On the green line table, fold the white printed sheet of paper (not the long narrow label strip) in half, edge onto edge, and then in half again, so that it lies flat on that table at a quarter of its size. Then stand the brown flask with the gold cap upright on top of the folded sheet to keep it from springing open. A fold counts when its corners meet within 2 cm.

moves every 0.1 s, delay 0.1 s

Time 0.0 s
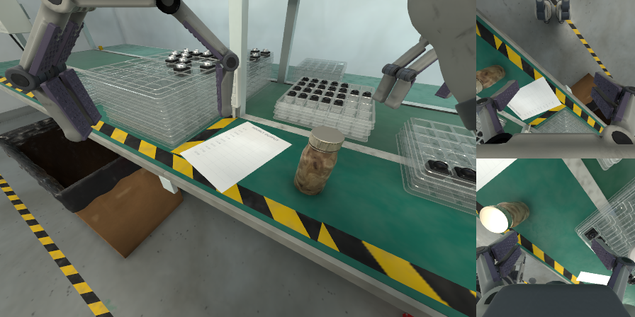C541 R581530331500600500597500525120e530486288 L481520293500600500403500475120e426483260

hold
R498500502
R491502509498498500500e500500500
R476505520497494499500e499500500
R459508531496490499500e498500499
R441508539497487499500e497501499
R427504541499486500500e498500499
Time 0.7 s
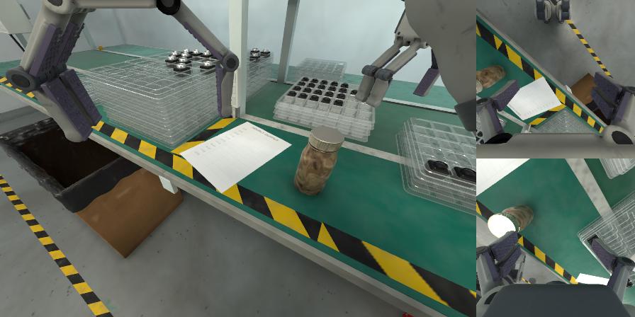C541 R573532337501600496595500531120e529486288 L481520293500600500403500475120e426483260

R419500538502486501500e497500498
R421495529504487502500e497499497
R434493519505490503500e497498497
R455493511504494503500e498498497
R478496505503497503500
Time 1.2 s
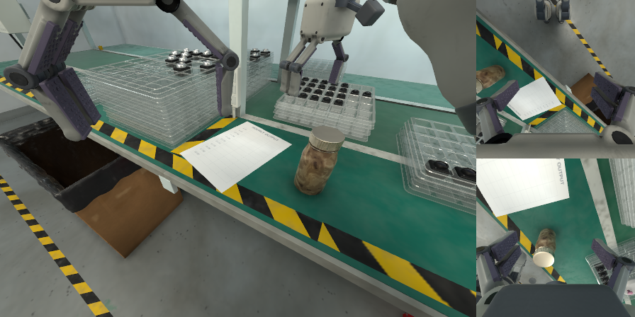C541 R539532352502600497587499550120e528487288 L481520293500600500403500475120e426483260

hold
hold
hold
R500500500
R499503499499500500500
